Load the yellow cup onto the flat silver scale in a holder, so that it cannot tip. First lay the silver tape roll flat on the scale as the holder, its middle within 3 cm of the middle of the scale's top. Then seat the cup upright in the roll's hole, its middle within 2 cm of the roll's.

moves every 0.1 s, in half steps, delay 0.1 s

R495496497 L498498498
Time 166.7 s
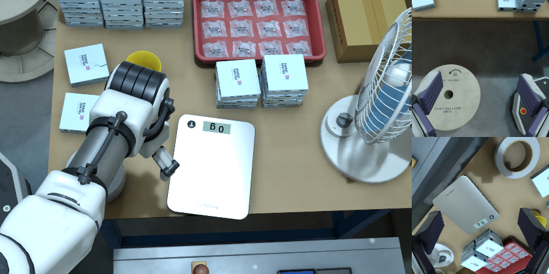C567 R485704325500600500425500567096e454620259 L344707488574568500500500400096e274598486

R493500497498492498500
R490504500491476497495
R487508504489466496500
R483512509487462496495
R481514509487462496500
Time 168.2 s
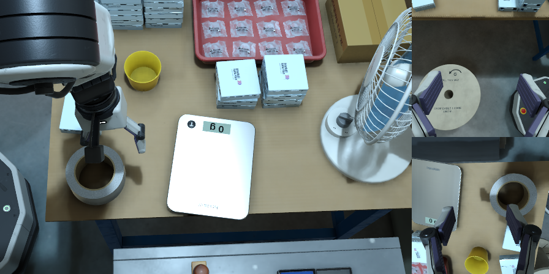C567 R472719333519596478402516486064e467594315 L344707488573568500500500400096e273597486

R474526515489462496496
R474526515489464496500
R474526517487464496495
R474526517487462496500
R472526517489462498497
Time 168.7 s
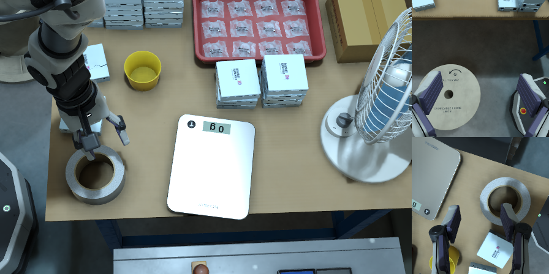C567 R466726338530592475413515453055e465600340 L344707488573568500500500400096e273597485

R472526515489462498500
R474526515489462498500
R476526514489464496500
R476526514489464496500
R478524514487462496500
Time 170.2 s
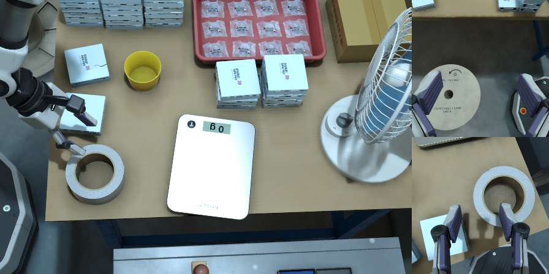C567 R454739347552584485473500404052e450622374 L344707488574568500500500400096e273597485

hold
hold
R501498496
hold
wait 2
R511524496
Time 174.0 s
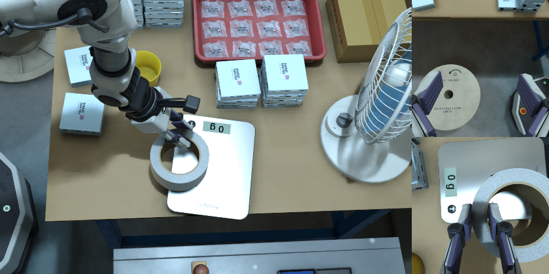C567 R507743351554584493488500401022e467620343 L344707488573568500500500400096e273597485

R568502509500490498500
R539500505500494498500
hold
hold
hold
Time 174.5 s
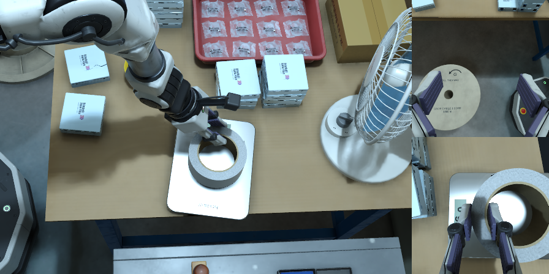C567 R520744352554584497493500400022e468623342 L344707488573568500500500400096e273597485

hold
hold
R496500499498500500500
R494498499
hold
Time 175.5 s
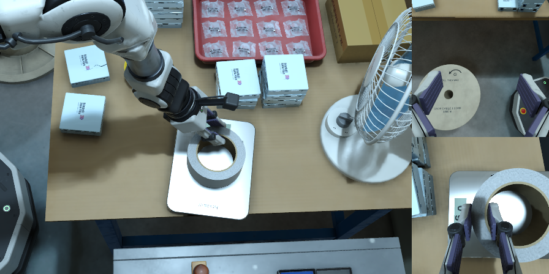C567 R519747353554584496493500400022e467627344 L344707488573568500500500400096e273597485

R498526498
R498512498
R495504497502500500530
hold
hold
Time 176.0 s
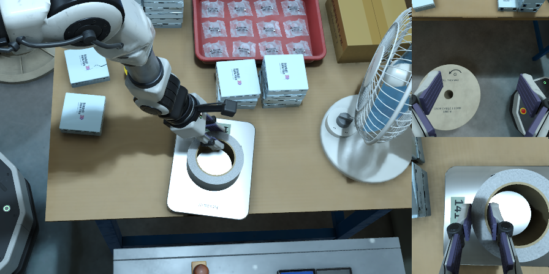C567 R519751353555584497493501400040e467631345 L344707488574568500500500400096e273597485

hold
hold
hold
hold
hold
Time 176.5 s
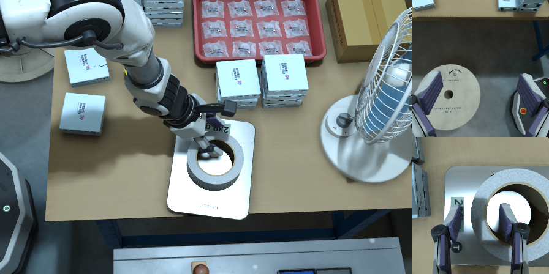C567 R519751353555584497493500400052e467631345 L344707488573568500500500400096e273597485

R500498498
hold
R500498498
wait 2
R486472498
R472448503
R452434516500496500500
R437438533498494500516
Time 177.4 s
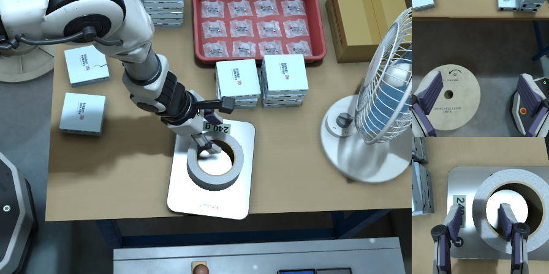C567 R516745353555583497494501400052e467622344 L344707488573568500500500400096e273597485

R424452552498492500500
R420470564500490498530
R419488573500490498500
R420494577500490500514
R418498577500490500500
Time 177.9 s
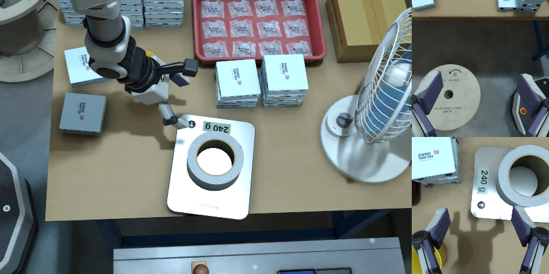C567 R498736368556583501502500400085e459613360 L344707488573568500500500400096e273597486

R421498574500490500500
R423500572500488500500
R427498569500488500500
R437498559502490500500
R450498549502490500500
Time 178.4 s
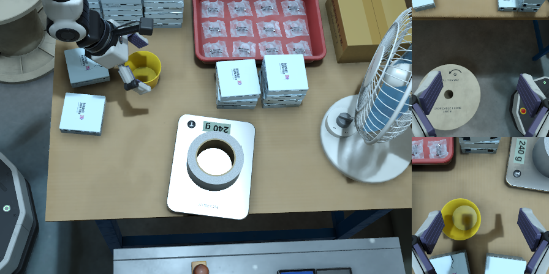C567 R479736387557582505511499401096e443613380 L344707488573568500500500400096e273597485

R470500527
hold
R500500498 L501498496
hold
hold
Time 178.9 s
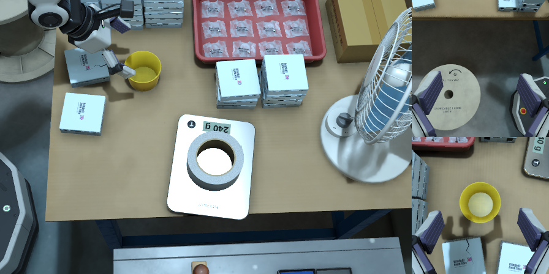C567 R473736392557582508514500401096e439613384 L344707488574568500500500400096e273597485

hold
R510522500
R520546501
R529562501
R531562501
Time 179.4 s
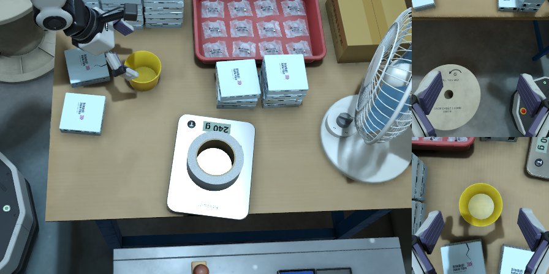C567 R476742393557582508514500401096e441621383 L344707488574568500500500400096e273597486

R524552500
R516538499
R508518499
hold
R500500498
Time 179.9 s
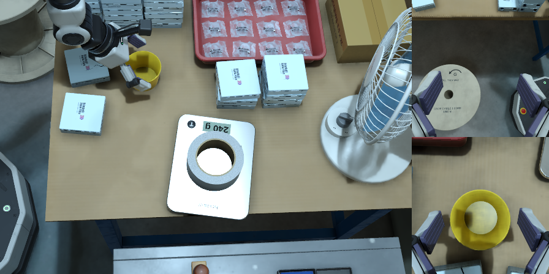C567 R481752393557582508514500401096e443629381 L344707488574568500500500400096e273597485

R500500498500498500493
hold
hold
hold
R499498496500500500484
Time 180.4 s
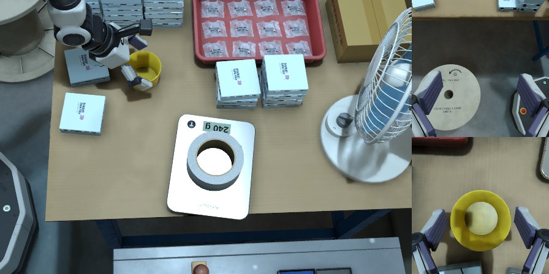C567 R481752394556582508515500401089e443629381 L344707488574568500500500400096e273597485

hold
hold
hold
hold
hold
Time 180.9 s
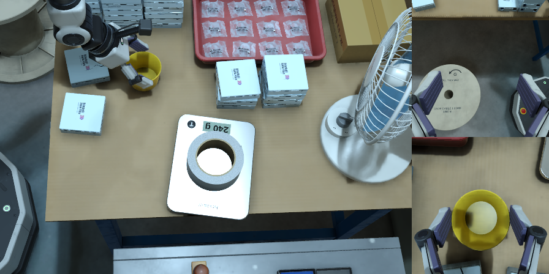C567 R481752393556582508515500401076e443629381 L344707488574568500500500400096e273597486

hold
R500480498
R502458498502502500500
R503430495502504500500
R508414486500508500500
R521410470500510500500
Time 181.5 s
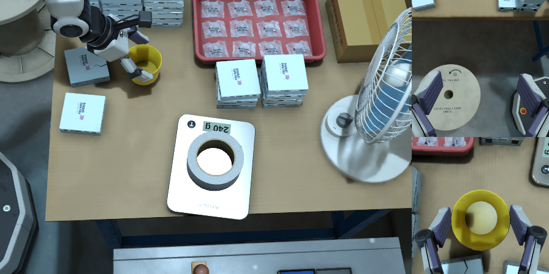C567 R481740393557582508513500401078e444617380 L344707488574568500500500400096e273597486

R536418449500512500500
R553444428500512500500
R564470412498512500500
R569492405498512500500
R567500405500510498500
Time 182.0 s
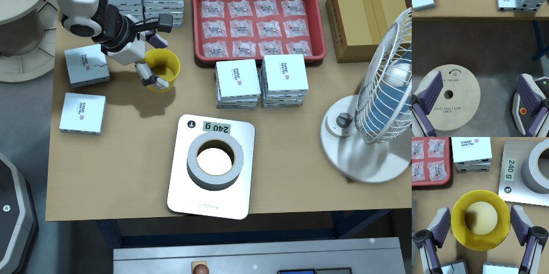C567 R492728378557582503504500400079e453606367 L344707488574568500500500400096e273597486

R566502410500510498500
R560502415500512498500
R552500426500512498500
R541500440500510498500
R525500465
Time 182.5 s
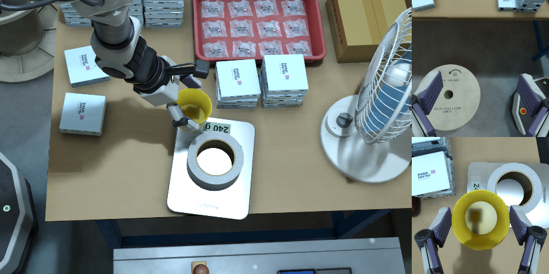C567 R508729357557582498495501400076e466608342 L344707488574568500500500400096e273598486

R510500486500504500500
hold
hold
hold
R510498478
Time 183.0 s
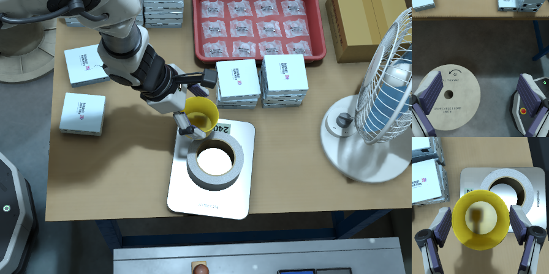C567 R510729355557582496493500400076e467608340 L344707488573568500500500400096e273597486

R527500457
R542506438500500500500
R547518431
R533540446
R517558471
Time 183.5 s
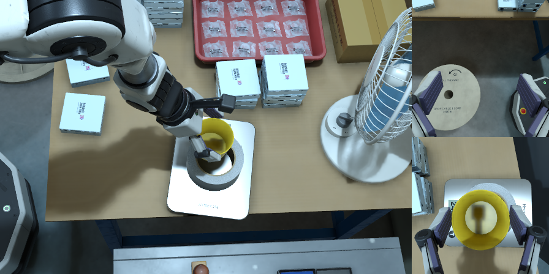C567 R519733342557582497493500400076e470613328 L344707488573568500500500400096e273597485

R504560489498500498500
R498554498
R496540501
R496528499
R498512498
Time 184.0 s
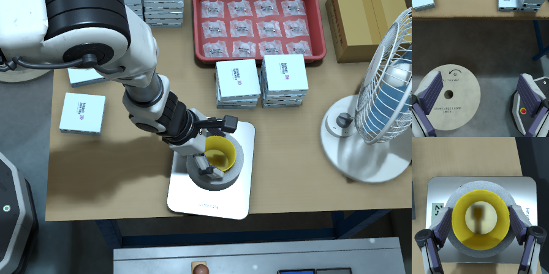C567 R520745341557582495493499400076e470625334 L344707488573568500500500400096e273597486

R498504498
R498500498
hold
hold
R498500498500500500520
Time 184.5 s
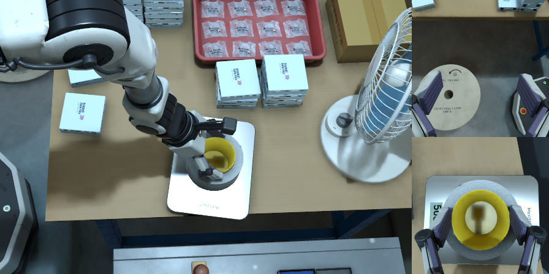C567 R520746341557582496493499400076e470625335 L344707488573568500500500400096e273597486

hold
hold
hold
hold
hold
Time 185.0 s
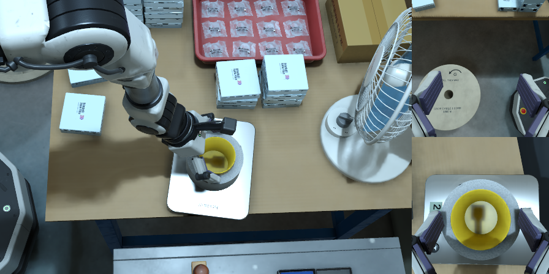C567 R519746341557582496493499400096e470626335 L344707488573568500500500400096e273597486

R494488499
R484468499
R474446500
R464428502
R458416501
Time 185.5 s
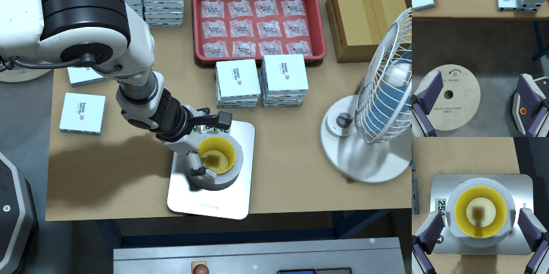C567 R515737342557582496493500400096e470616330 L344707488573568500500500400096e273597486

R454410502
R458414501500500500500
R462424500
R474446500
R486472500
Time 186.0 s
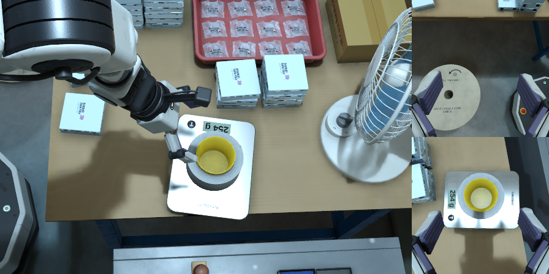C567 R505718342558582496494500400096e469600317 L344707488574568500500500400096e273597486

R496492499
hold
hold
hold
hold
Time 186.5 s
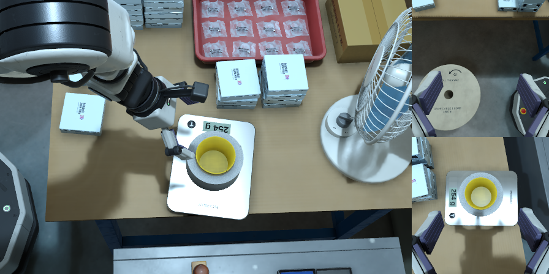C567 R505717342557582496493499400096e468599317 L344707488573568500500500400096e273597486

hold
hold
hold
hold
hold
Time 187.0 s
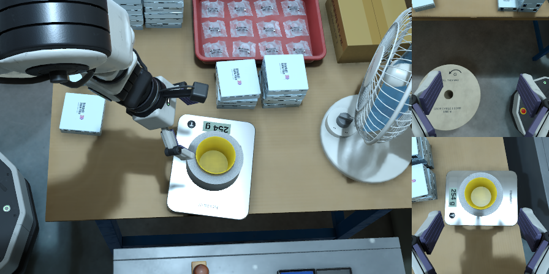C567 R505717342557582496493500400096e468599317 L344707488573568500500500400096e273597486

hold
hold
hold
hold
hold
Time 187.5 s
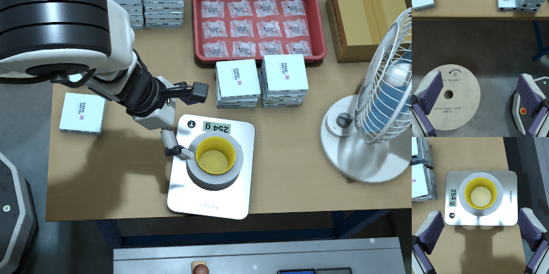C567 R505717342557582496493500400096e468599317 L344707488573568500500500400096e273597486

done
